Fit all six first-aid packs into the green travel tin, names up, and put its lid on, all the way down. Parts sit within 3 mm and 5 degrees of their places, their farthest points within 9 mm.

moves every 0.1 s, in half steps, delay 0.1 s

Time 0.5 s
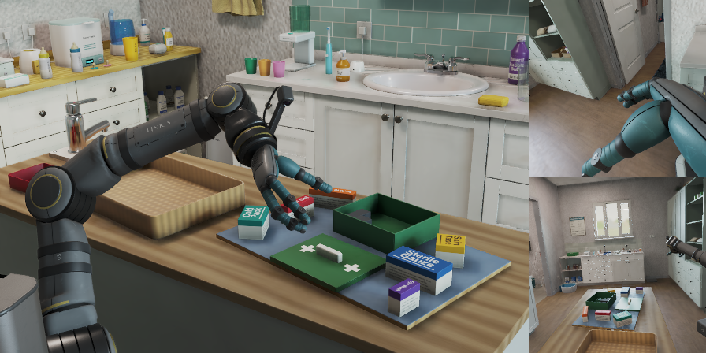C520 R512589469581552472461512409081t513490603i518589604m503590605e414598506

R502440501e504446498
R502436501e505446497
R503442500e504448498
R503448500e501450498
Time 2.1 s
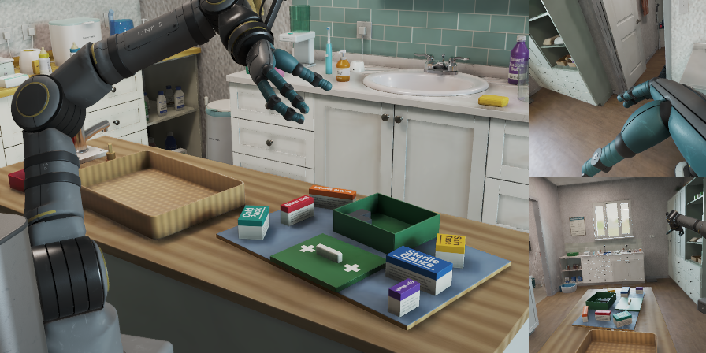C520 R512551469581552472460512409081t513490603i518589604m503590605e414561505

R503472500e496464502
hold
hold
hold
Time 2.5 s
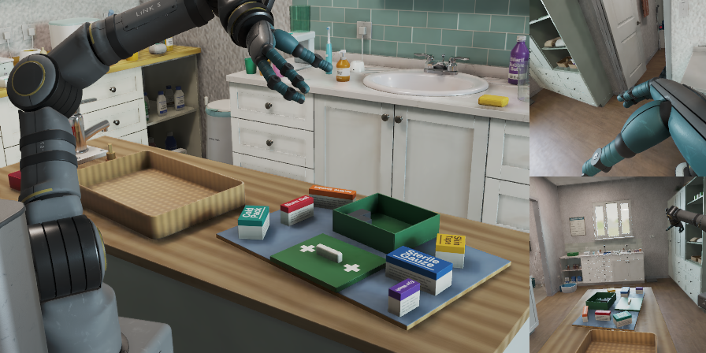C520 R513545469581552472461512409081t513490603i518589604m503590605e414554506

hold
hold
B503500496
B512498484
R502500504 B525496467
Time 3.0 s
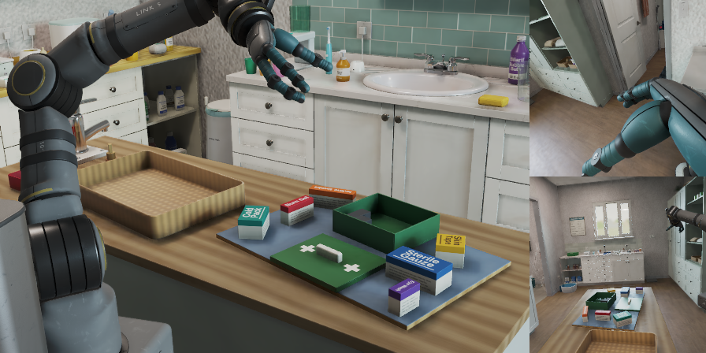C520 R513545468581552472460512409081t513490603i518589604m503590605e414554506

B537494452
B545493441
B549491434
B549491433
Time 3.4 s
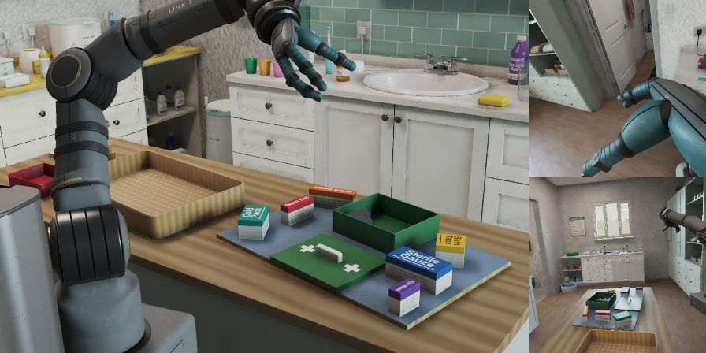C520 R521545470576552461449512415081t513490603i518589604m503590605e428554519

B546492438
B539493449
B529495462
B516497478
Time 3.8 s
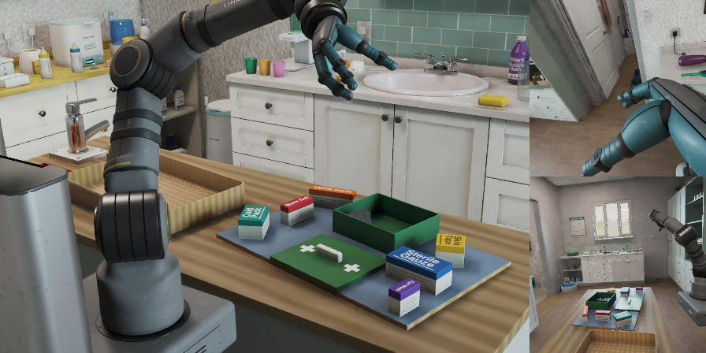C520 R532545466568552448434512426081t513490603i518589604m503590605e451554534

hold
hold
hold
hold
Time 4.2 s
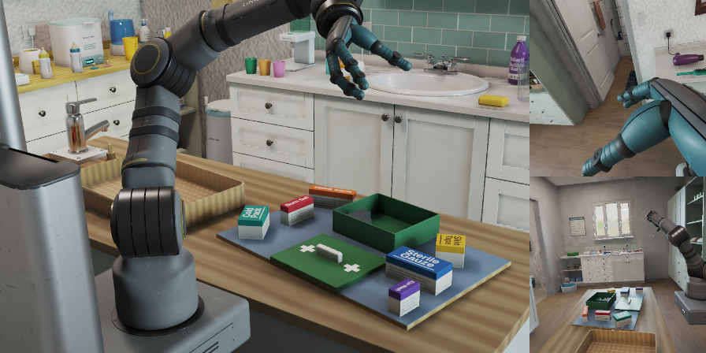C520 R534545466566552445431512428081t513490603i518589604m503590605e455555536

hold
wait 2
R503502502
R506504505500498500500
R508506509502494501500e485490490
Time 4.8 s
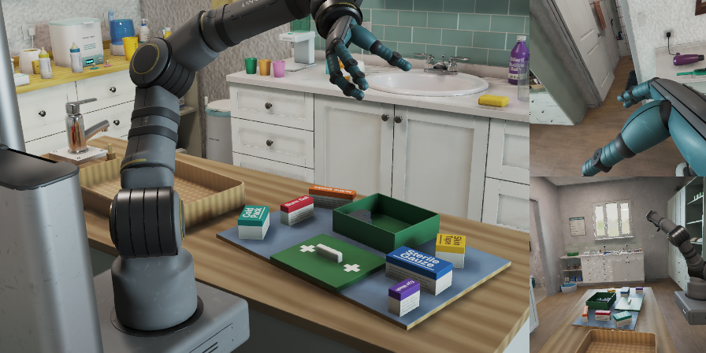C520 R534545467566552446431512428081t513490603i518589604m503590605e455555536

R510508516503490502500e475484483
R515512522505484507500e467478474
R521516532507478508500e463476466
R526522538505474509500e459472458
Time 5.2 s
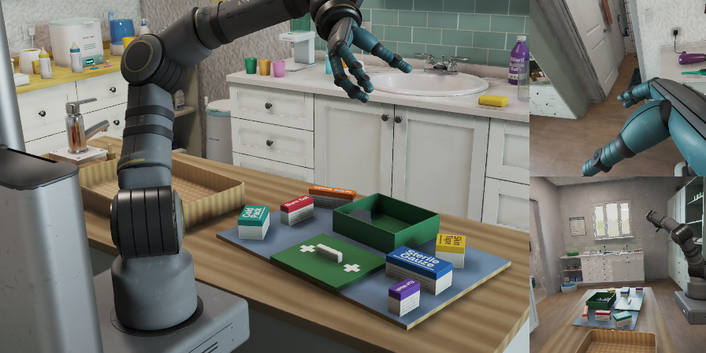C520 R536547470568555452437512424081t513490603i518589604m503590605e452553534

R531528548507470511500e458470449
R538536558506464512500e460468441
R544544570506458515500e466468433
R547552586504454518500e477470426
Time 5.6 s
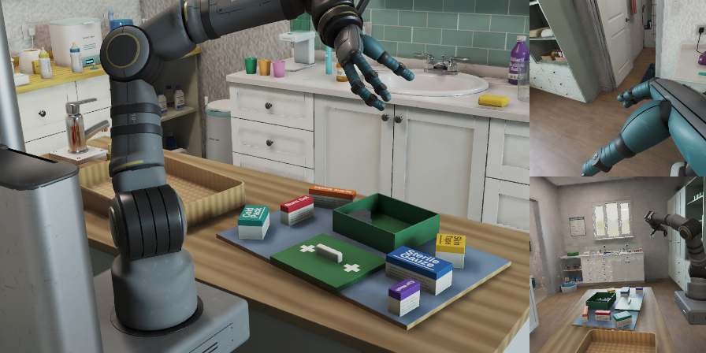C520 R542552479573561468452511413081t513490603i518589604m503590605e446547526

R549560602504450521500e489472423
R548568620501444521500e502474423
R543578639500440523500e516478428
R533586658496436525500e528484438
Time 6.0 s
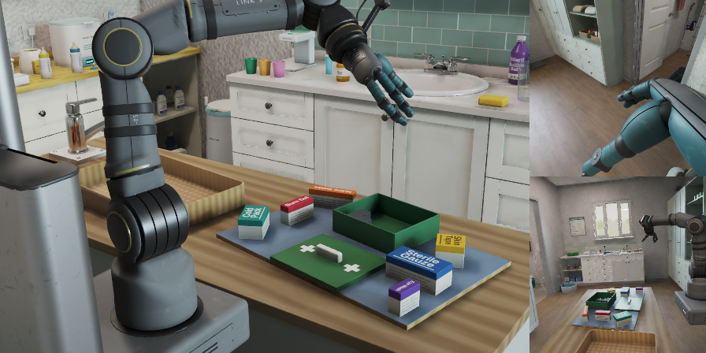C520 R549563499571571493482508402081t513490603i518589604m503590605e445542511

R519594676491432524500e541492451
R501600689490430523500e549498467
R478606699488428521500
R454608703488428519500
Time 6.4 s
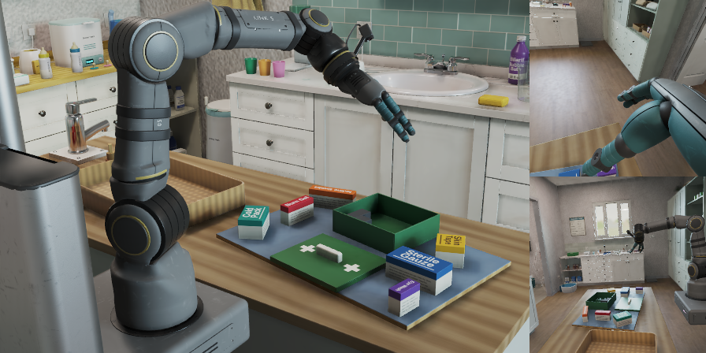C520 R551581531557580516523503403081t513490603i518589604m503590605e456540500

R430608702486426517500e548510517
R408608695488426516500e541512532
R389604683486428514500e532514543
R374600663487432513500
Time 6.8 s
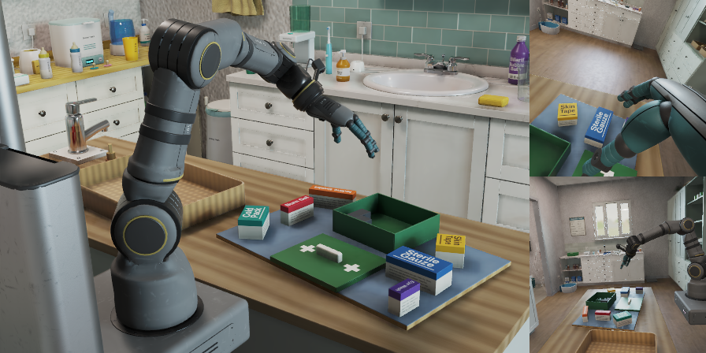C520 R536600568537588530564499423081t513490603i518589604m503590605e470542503

R363596642489436511500
R360588619490440510500
R364578599491446508500
R375568577492452507500
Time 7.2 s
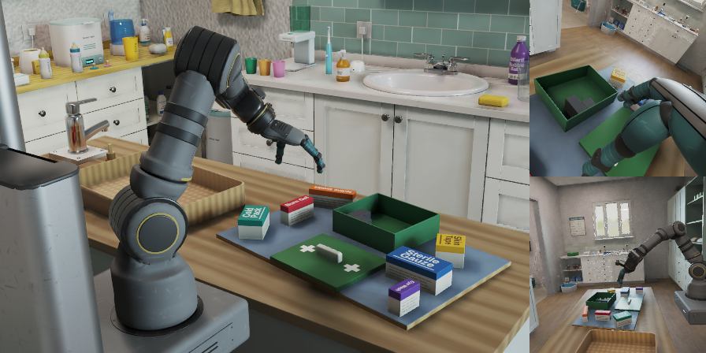C520 R510618592519592534589498455081t513490603i518589604m503590605e476547514

R390558559493460505500
R408548542495468503500
R429536528498476503500
R455524518498484503500
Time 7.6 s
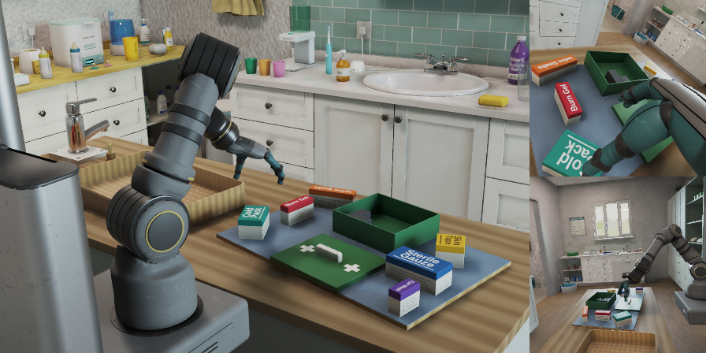C520 R489628602509594533597499478081t513490603i518589604m503590605e476551523

R480514510
hold
hold
hold
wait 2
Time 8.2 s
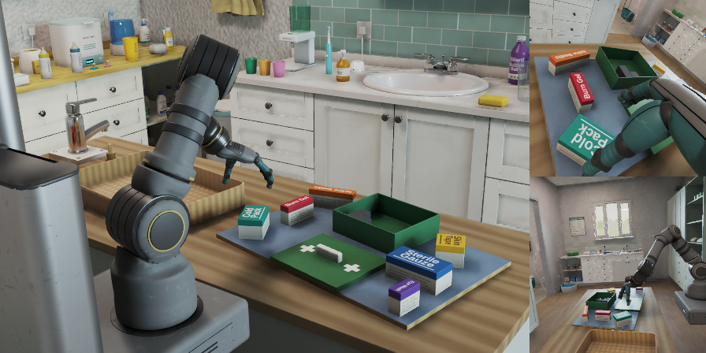C520 R485630604506594532598500483081t513490603i518589604m503590605e476552525

R503502502
R505504504
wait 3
R503516502t500504501i500497501m500496500
R506532505t500509501i500491501m500491500
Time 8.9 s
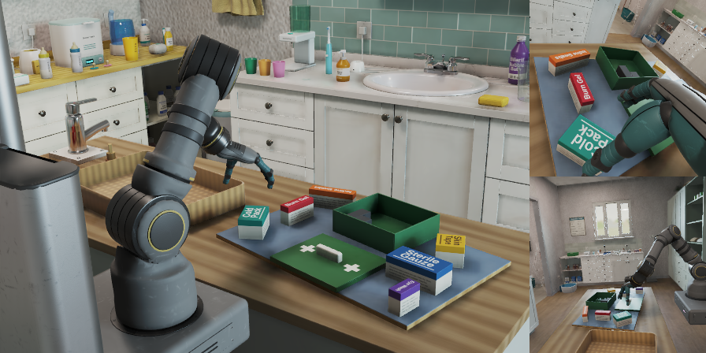C520 R485630604506594532598500482081t513490603i518589604m503590605e476552525

R511554509499500502500t500503501i500497501m500499500e516520518
R514568511t500516503i500490502m500494500
R513564510t500504500i500498500
R509550507t500503500
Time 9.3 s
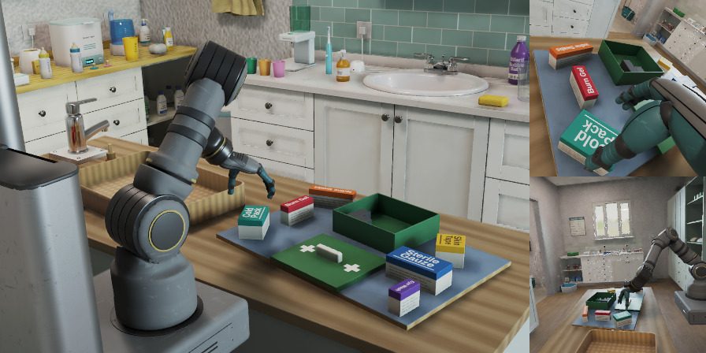C520 R486638605506595532598500482075t513496605i518583606m503585605e479556529

R506530505498500499500t500497498i500500499m500497500
Rt500499500m500498500
Rt500516501i500490501m500493500
Rt500501500i500501500m500499500
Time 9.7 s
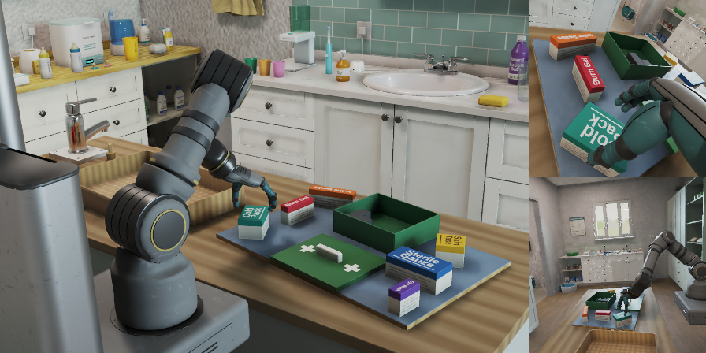C520 R487645606506595531598500482067t513500605i518579606m503580605e480560532

Rt500511500i500494501m500496500
R502504501t500492499i500503499m500501500
R502512501t500498500m500499500
R502522501500500503500t500504500i500497500m500497500
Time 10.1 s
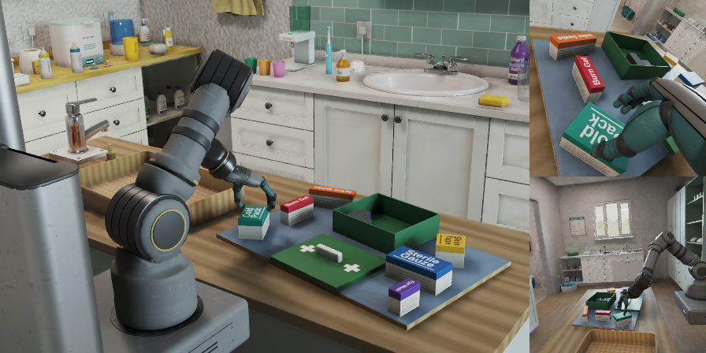C520 R487645606506595531598499482055t513508606i518575607m504576605e480560532

R502530501t500495499i500502499m500501500
R502530501t500502500i500497500m500499500
R502522501500500500500t500494499i500503499m500503500
hold
